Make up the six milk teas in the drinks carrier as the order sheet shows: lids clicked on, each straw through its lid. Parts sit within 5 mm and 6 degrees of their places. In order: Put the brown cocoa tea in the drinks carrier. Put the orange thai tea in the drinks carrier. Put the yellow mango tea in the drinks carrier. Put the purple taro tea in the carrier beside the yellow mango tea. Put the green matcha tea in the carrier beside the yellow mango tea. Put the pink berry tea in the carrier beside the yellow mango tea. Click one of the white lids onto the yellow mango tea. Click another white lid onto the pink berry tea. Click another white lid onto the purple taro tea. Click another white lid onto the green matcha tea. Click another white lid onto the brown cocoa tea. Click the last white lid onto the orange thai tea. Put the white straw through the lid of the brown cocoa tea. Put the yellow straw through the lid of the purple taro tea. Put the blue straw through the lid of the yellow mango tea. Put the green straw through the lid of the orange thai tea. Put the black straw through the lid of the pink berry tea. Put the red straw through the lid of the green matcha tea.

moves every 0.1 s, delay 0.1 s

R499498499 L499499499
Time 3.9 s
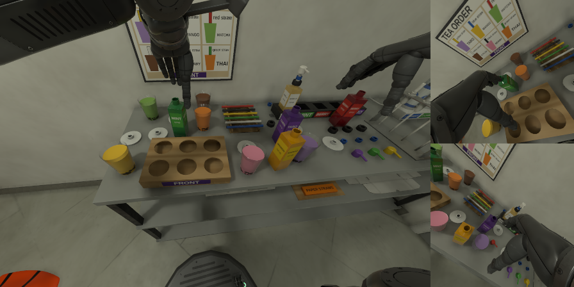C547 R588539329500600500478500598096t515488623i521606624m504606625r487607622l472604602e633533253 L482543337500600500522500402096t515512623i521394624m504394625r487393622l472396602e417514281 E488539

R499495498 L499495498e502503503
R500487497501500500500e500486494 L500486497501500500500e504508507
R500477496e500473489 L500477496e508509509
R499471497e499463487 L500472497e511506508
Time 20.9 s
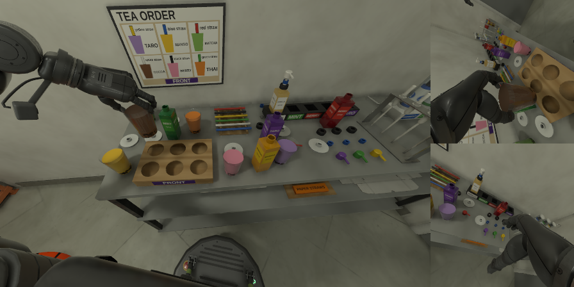C549 R621540299500600500517500599096t515488623i521606624m504606625r487607622l472604602e632524206 L440563336499589546400500500070t516495625i524411625m506410626r490457556l478458551e368549266 E510545

L488545469499510499500
L492550478499509500500
L496547487499506500500
L498537494499503500500
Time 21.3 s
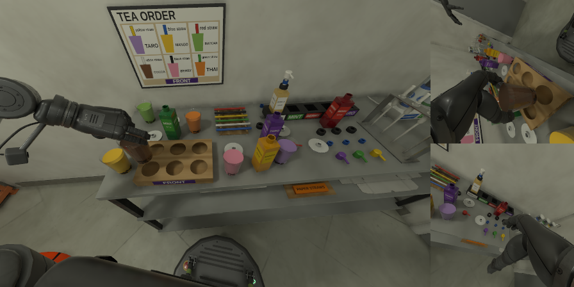C549 R621539299500600500517500599096t515488623i521606624m504606625r487607622l472604602e632524206 L436578324506589546401500513070t516495625i524411625m506410626r490457556l478458551e364545247 E510545

L499522498
L499509500
L500501501
Lt498484499
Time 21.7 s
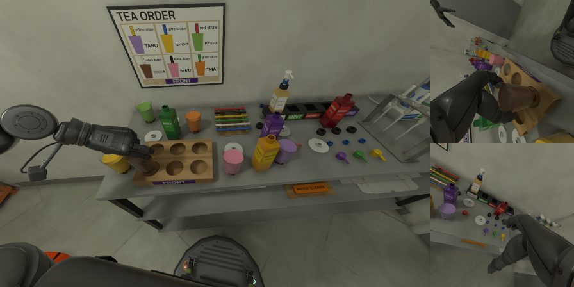C549 R621539299500600500517500599096t515488623i521606624m504606625r487607622l472604602e632524206 L435592321508589545401500517070t516495625i524411625m506410626r490457556l478458551e364544244 E510545

hold
hold
hold
L501499501
L501499502
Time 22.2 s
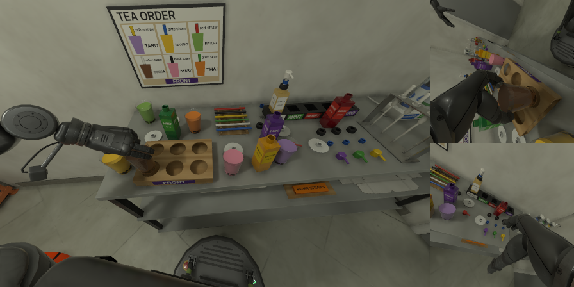C549 R621539299500600500517500599096t515488623i521606624m504606625r487607622l472604602e632524206 L435592321508589545401500517069t515495624i524411625m506410626r490457556l478458551e364545244 E510545

hold
hold
Lt501484500
hold
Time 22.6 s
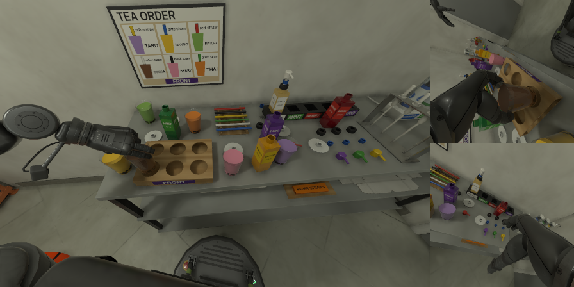C549 R621539299500600500517500599096t515488623i521606624m504606625r487607622l472604602e632524206 L435592322508589545401500517069t515495624i524411625m506410626r490457556l478458551e364545245 E510545

L501500500
L501507500
L502514501
L501520501
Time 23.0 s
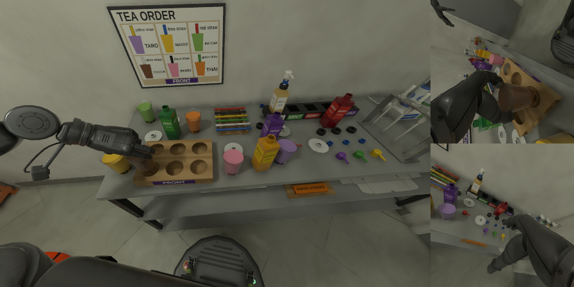C549 R621539299500600500517500599096t515488623i521606624m504606625r487607622l472604602e632524206 L435593322508589545401500517070t516495624i524411625m506410626r490457556l478458551e364545245 E510545

L500521501
L500518500501500500500
L501513500
L501509500
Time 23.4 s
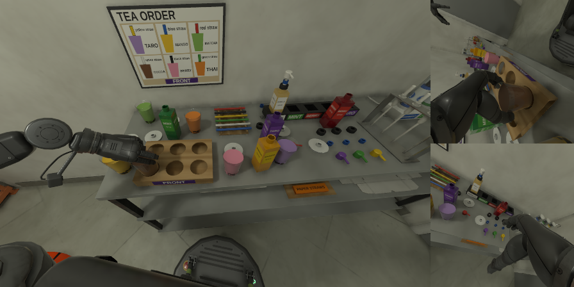C549 R621539299500600500517500599096t515488623i521606624m504606625r487607622l472604602e632524206 L435601322508589545401500517070t516495624i524411625m506410626r490457556l478458551e364545246 E510545

L500507500
hold
hold
hold
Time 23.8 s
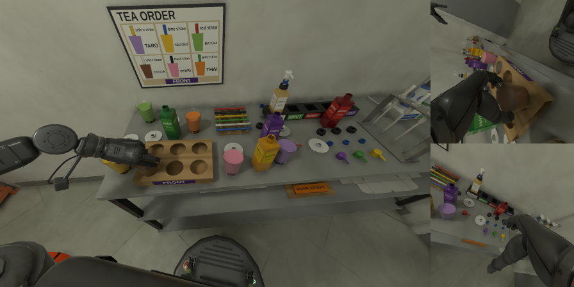C549 R621539299500600500517500599096t515488623i521606624m504606625r487607622l472604602e632524206 L436605322508589546401500517069t515495624i524411625m506410625r490457556l478458551e364545247 E510545

L500501501t500492500i500504500m500504500
Lt501500500i500500501m500501500
Lt500501500i500499500m500499500
Lt500501500i500498500m500498500
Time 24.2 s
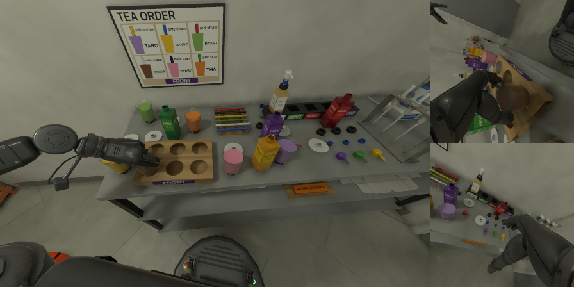C549 R621539299500600500517500599096t515488623i521606624m504606625r487607622l472604602e632524206 L435605322508589546401500517071t515497624i524411626m506410625r490457556l478458551e364545247 E510545

L500500500499501500500t500501500i500497499m500497500
L501498500t501502500i500497500m500497500
L500491501500500500500t501508500i500492500m500492500r500500503l500502503e499503497
L500483501t500512499i500492501m500490500r500501504l500501503
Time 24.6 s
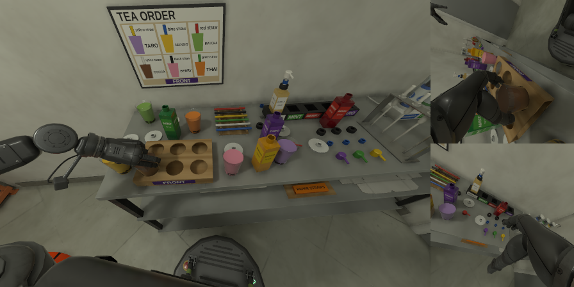C549 R621539299500600500517500599096t515488623i521606624m504606625r487607622l472604602e632524206 L436604322508589545402500518078t515500624i524407625m506407626r490457556l478458551e364545247 E510545

L500474501t500508500i500493500r500502507l501502506
L500468500l500500503
L500460501t500499501r500499503l500500503
L500458501r500500502l500500502
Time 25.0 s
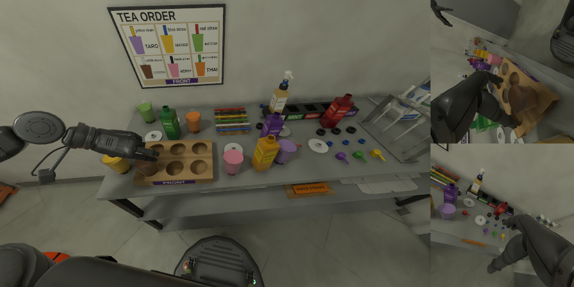C549 R621540299500600500517500599096t515488623i521606624m504606625r487607622l472604602e632525206 L435594322508589545401500517096t515510624i524400626m506398626r490459563l478460556e364546246 E510545

L500465501r500500502
L500477501r500501502
L501488501l501500501
Lr500501501
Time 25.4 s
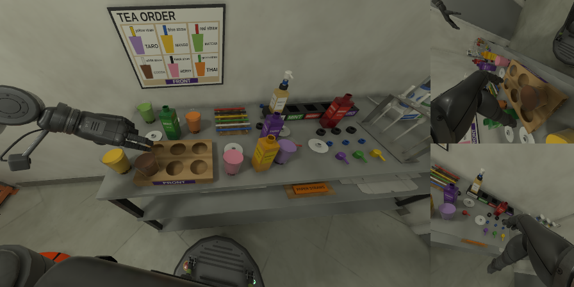C549 R621540299500600500517500599096t515488623i521606624m504606625r487607622l472604602e632525206 L435581322508589545401500517094t515508624i524400626m506398626r490459565l478460558e364546246 E510545

Ll500501501
Ll500501501
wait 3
L500500503500499500500
L501501509498497501500
L503503516497495503500
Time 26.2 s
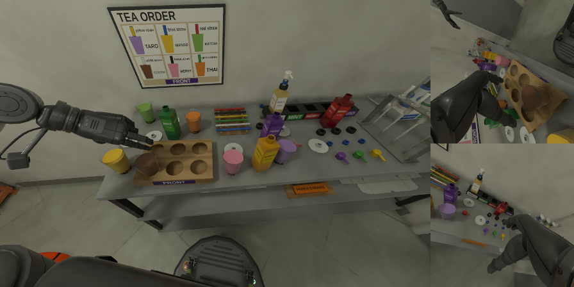C549 R621540299500600500517500599096t515488623i521606624m504606625r487607622l472604602e632525206 L436581323508589545401500516094t515508624i524400626m506398626r490460566l479461560e364546246 E510545

L506505524496492504500
L510506532495489504500
L514507537494485502500
L518507541494482500500e515519548
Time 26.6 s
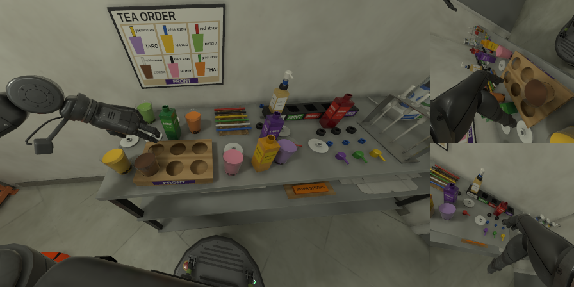C549 R621540299500600500517500599096t515488623i521606624m504606625r487607622l472604602e632525206 L437583331499591540400496506095t515508624i524400626m506398626r490460566l479461560e365549258 E510545

L522508543494480498500e519524550
L525508542495478496500e522528546
L527508539495477494500e524528541
L526508535495478493500e525528535
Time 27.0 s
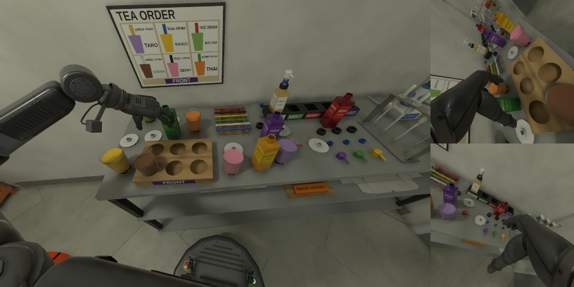C549 R621539299500600500517500599096t515488623i521606624m504606625r487607622l472604602e631525206 L447586349491595529403499475095t515508624i524400626m506398626r490460566l479461560e372557277 E510545

L524509529495480492500e524527528
L520507523496483492500e520523520
L514505515497487494500e514517513
L507502509499493497500e508510507
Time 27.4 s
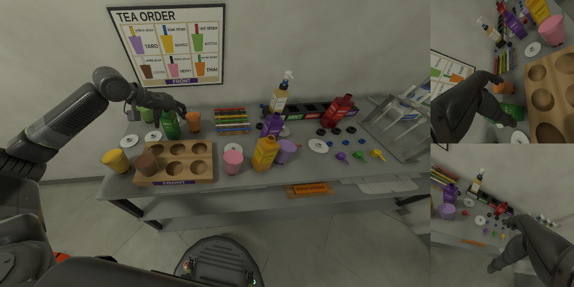C549 R621540299500600500517500599096t515488623i521606624m504606625r487607622l472604602e631524206 L456590360495598520413506451095t515508624i524400626m506398626r490460566l479461560e382568290 E510545

L502500503500497499500
hold
hold
hold
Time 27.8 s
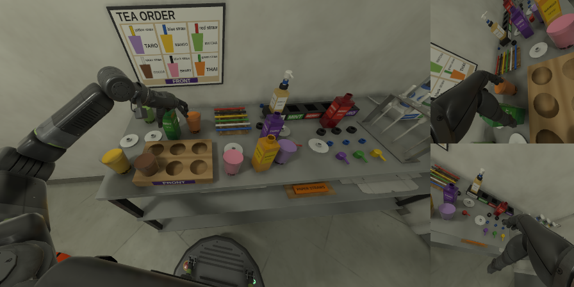C549 R621540299500600500517500599096t515488623i521606624m504606625r487607622l472604602e631524206 L457590361496598519416507447095t515508624i524400626m506398626r490460566l479461560e384571292 E510545

L500500500
hold
hold
L499500499
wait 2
L501499500
L506496504499497499500
